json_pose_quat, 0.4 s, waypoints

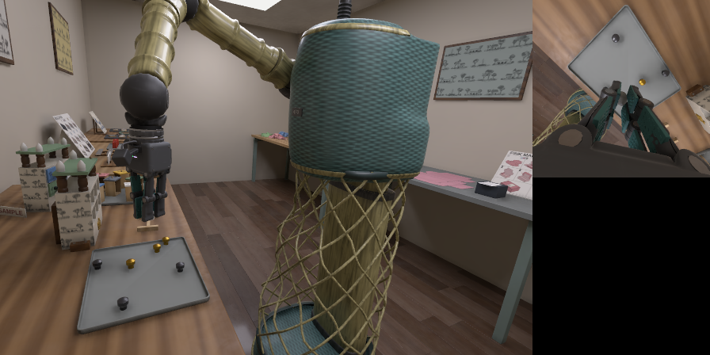R 680 198 168, 1 -2 -100, 54 -84 2, 13. Base. Camera 719 800 394, -45 -86 -25, -89 45 6
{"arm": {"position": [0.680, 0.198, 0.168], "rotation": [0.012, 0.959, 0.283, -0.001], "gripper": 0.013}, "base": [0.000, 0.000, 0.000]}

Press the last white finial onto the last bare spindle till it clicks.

{"arm": {"position": [0.709, 0.055, 0.241], "rotation": [0.010, 0.979, 0.205, 0.000], "gripper": 0.000}}
